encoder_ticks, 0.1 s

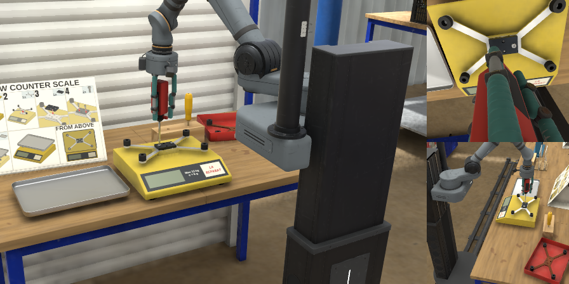R joints -35 15 35 106 -9 45 -29, 532 222 208, 0 3 -100, 57 -82 -3, 48. Torso joints 868. Base. Camera -967 877 768, 81 -46 -37, -48 -87 3
1655,2215,2444,3259,1951,2555,1716,48,868,0,0,2048

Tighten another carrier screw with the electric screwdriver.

1655,2214,2462,3251,1955,2548,1720,39,868,0,0,2048
